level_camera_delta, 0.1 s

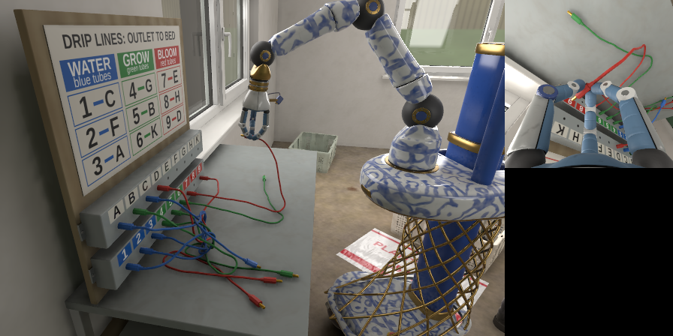R 0 324 1000, -12 99 2, 6 2 -100, 7, tips 0 -15 146, 7 8 145, -6 7 143. Base. Camera 529, 0 40 92, 100 0 0

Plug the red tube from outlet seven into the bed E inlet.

R500500499500500500493t500515492i487488490m509491493 B509521500
